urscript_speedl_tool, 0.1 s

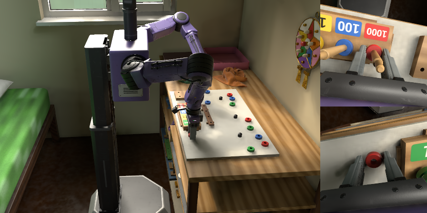R 159 891 1339, 0 100 0, -9 0 100, 42. L 169 853 1611, -35 94 -3, -8 0 100, 33. Base. Camera 920, 0 48 88, 100 0 0

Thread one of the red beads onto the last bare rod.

speedl(in_tool([0.000, 0.000, 0.000, 0.00, 0.00, 0.00]), a=5) # right
rq_move(140) # right
speedl(in_tool([0.000, 0.000, 0.000, 0.00, 0.00, 0.00]), a=5) # left
rq_move(193) # left
set_base([0.000, 0.000, 0.00])
